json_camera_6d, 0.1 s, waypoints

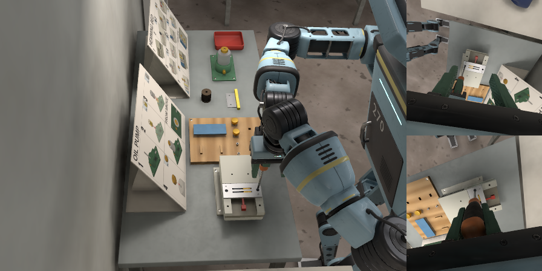R 180 64 1240, -3 66 75, -4 75 -66, 29. L 160 88 1060, -3 59 81, -100 2 -5, 60. Base. Camera 1193, 3 -66 -75
{"right": {"position": [0.180, 0.064, 1.240], "rotation": [0.999, 0.047, -0.002, -0.037, 0.750, -0.660], "gripper": 0.029}, "left": {"position": [0.160, 0.088, 1.060], "rotation": [0.049, 0.808, -0.587, -0.998, 0.021, -0.054], "gripper": 0.060}, "base": [0.000, 0.000, 0.000]}

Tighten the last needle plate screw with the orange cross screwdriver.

{"right": {"position": [0.179, 0.061, 1.242], "rotation": [0.626, -0.573, 0.529, 0.779, 0.490, -0.390], "gripper": 0.000}, "left": {"position": [0.160, 0.088, 1.060], "rotation": [0.045, 0.807, -0.589, -0.999, 0.019, -0.049], "gripper": 0.060}, "base": [0.000, 0.000, 0.000]}
